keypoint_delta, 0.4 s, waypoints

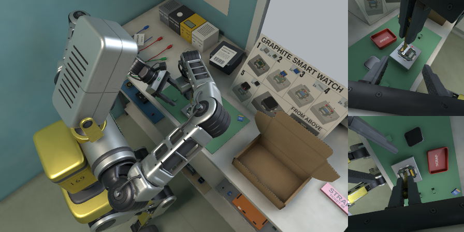R 23 891 612, 0 100 0, 86 0 51, 8. L -37 913 627, 73 62 -29, -38 0 -93, 70. Base. Camera 1017, -4 86 50, 100 5 0

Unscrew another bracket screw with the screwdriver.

R497502498519500495484500504 L500500500 B500500500
